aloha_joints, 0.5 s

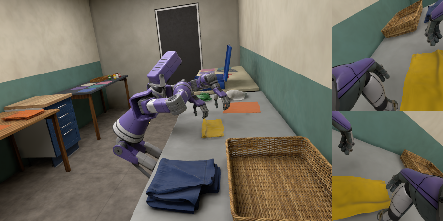R joints 137 45 -78 139 -105 115 -63, 435 -144 123, 3 3 -100, 85 -52 1, 59, tips 15 10 124, 21 84 125, 4 84 125, -13 84 122. L joints 125 33 -70 101 79 -74 25, 562 7 124, -2 -3 -100, -72 69 -1, 59, tips 15 -10 124, 21 -84 125, 4 -84 125, -12 -84 122. Torso joints 254. Base. Camera 568 -1603 608, -23 93 -28, 97 20 -12
[2.186, 0.575, -1.230, 1.762, 1.380, -1.283, 0.429, 0.61, 0.015, -0.010, 0.124, 0.021, -0.084, 0.125, 0.004, -0.084, 0.125, -0.012, -0.084, 0.122, 2.397, 0.793, -1.367, 2.421, -1.833, 2.013, -1.092, 0.62, 0.015, 0.010, 0.124, 0.021, 0.084, 0.125, 0.004, 0.084, 0.125, -0.013, 0.084, 0.122, 0.254, 0.000, 0.000, 0.000]

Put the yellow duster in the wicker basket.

[2.147, 0.499, -1.193, 1.612, 1.559, -1.257, 0.040, 0.61, 0.015, -0.010, 0.124, 0.021, -0.084, 0.125, 0.004, -0.084, 0.125, -0.012, -0.085, 0.122, 2.549, 0.637, -1.550, 2.357, -1.693, 2.013, -0.740, 0.62, 0.015, 0.010, 0.124, 0.021, 0.083, 0.125, 0.004, 0.084, 0.125, -0.013, 0.084, 0.122, 0.251, 0.000, 0.000, 0.000]
